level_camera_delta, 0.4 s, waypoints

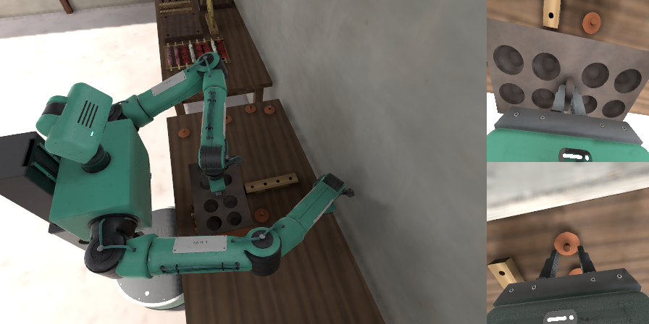R 311 987 431, 0 100 0, 23 0 -97, 39. L -94 832 441, 0 100 0, 24 0 -97, 12. Base. Camera 1788, 0 83 56, 100 0 0

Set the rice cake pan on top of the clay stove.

R498528502499500500500 L500515499500499500488 B501500500
